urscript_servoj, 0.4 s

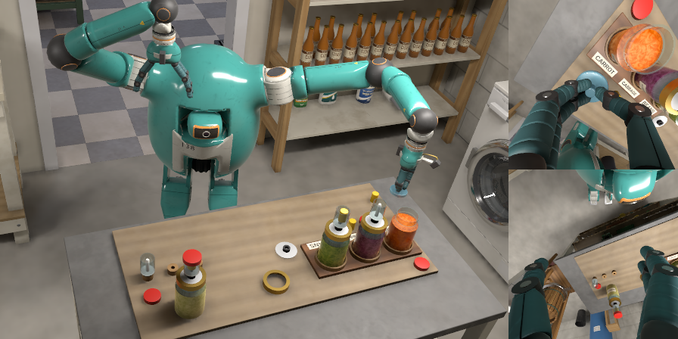R joints 130 60 -51 106 136 -116 3, 282 -114 397, 0 0 -100, 0 100 0, 126, tips 0 -75 146, 12 74 147, -12 74 147. L joints 106 112 -92 84 -73 92 -37, 370 601 176, 1 -1 -100, 86 -51 1, 4, tips 0 10 145, 12 -10 146, -12 -11 146. Torso joints 461. Base. Camera 1677 14 1259, -77 8 -63, 3 99 10
servoj([2.2683, 1.0478, -0.8931, 1.8527, 2.3686, -2.0192, 0.0574]) # right
rq_move(0) # right
set_thumb([0.000, -0.075, 0.146]) # right
set_index([0.012, 0.074, 0.147]) # right
set_middle([-0.012, 0.074, 0.147]) # right
servoj([1.8468, 1.9462, -1.6053, 1.4605, -1.2708, 1.6115, -0.6416]) # left
rq_move(247) # left
set_thumb([0.000, 0.010, 0.145]) # left
set_index([0.012, -0.010, 0.146]) # left
set_middle([-0.012, -0.011, 0.146]) # left
set_torso([0.461])
set_base([0.000, 0.000, 0.0000])

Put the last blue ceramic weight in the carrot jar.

servoj([2.2676, 1.0472, -0.8935, 1.8540, 2.3689, -2.0176, 0.0585]) # right
servoj([1.9866, 1.6798, -1.7411, 1.0923, -1.2517, 1.6601, -0.5668]) # left
rq_move(255) # left
set_thumb([0.000, -0.001, 0.140]) # left
set_index([0.012, -0.002, 0.143]) # left
set_middle([-0.012, -0.001, 0.143]) # left
set_base([0.000, 0.000, -0.0001])
